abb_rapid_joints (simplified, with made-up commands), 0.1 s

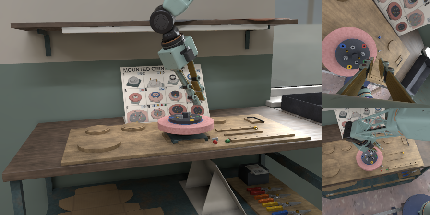R joints -48 36 96 -26 64 35, 611 449 162, 15 -44 -89, 45 -77 45, 22. Torso joints 25. Base. Camera -508 852 381, 95 -21 -21, -23 -97 -3
MoveAbsJ [-48.3,36.5,96.3,-26.4,64.2,34.6], v10, fine, tool0;
g_MoveTo 22.0;
Set_torso [24.7];
Set_base [0.0,0.0,0.0];

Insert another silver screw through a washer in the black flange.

MoveAbsJ [-43.8,34.2,98.1,-19.5,59.1,45.5], v300, fine, tool0;
Set_base [-0.1,0.0,0.0];
